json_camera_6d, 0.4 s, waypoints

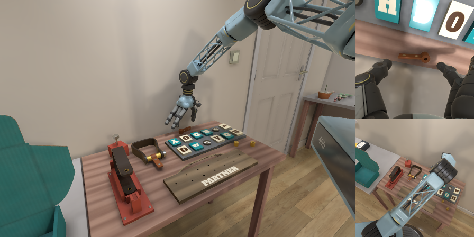R 48 17 1068, -5 90 44, -75 26 -61, 111, tips 0 -68 176, 30 125 156, 0 66 178, -30 125 156. Camera 497, -2 -93 -38
{"arm": {"position": [0.048, 0.017, 1.068], "rotation": [0.658, 0.356, -0.664, -0.752, 0.256, -0.608], "gripper": 0.111, "thumb": [0.000, -0.068, 0.176], "index": [0.030, 0.125, 0.156], "middle": [0.000, 0.066, 0.178], "ring": [-0.030, 0.125, 0.156]}}

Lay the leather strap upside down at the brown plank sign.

{"arm": {"position": [0.046, 0.062, 1.091], "rotation": [0.642, 0.409, -0.649, -0.763, 0.254, -0.595], "gripper": 0.111, "thumb": [0.000, -0.068, 0.176], "index": [0.030, 0.126, 0.157], "middle": [0.000, 0.066, 0.178], "ring": [-0.030, 0.126, 0.157]}}
